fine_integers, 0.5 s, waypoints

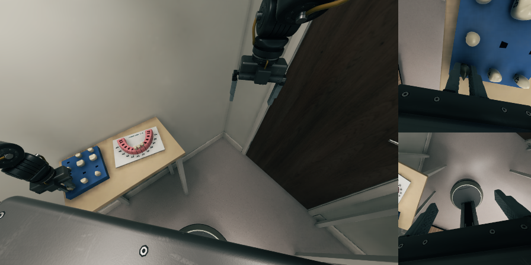R 521 -84 422, 0 0 -100, 0 -100 0, 110. L 232 629 52, -1 0 -100, 72 -69 0, 17. Base. Camera 126 14 700, 63 11 -77, 18 -98 0
52092,-8407,42176,31404,0,-11,11000,23178,62950,5231,-28907,-12293,132,1707,0,0,0

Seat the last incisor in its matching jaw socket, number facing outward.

52051,-8443,42197,31410,-5,-1,11000,27035,60086,12152,-27964,-14356,25,1415,-19,0,-2
